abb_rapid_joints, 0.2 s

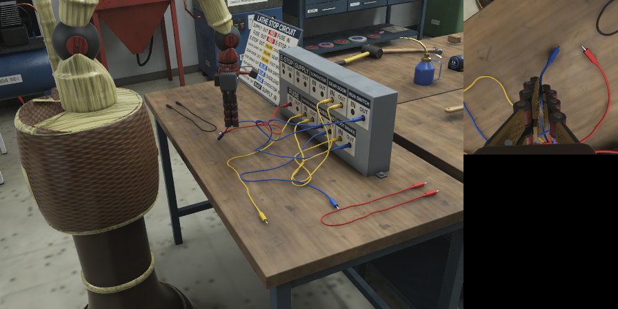R joints 4 15 35 110 1 19 -156, 463 -29 94, -1 1 -100, 48 87 0, 3. Torso joints 353. Base. Camera -34 -1325 716, 31 82 -47, 92 -38 -7
MoveAbsJ [4.0,15.3,35.3,110.4,1.0,19.3,-156.0], vmax, fine, tool0;
g_MoveTo 2.5;
Set_torso [353.1];
Set_base [0.0,0.0,0.0];

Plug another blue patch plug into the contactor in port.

MoveAbsJ [5.0,19.5,36.1,106.9,0.2,17.6,-156.7], vmax, fine, tool0;
g_MoveTo 0.4;
Set_base [0.0,-0.1,0.0];
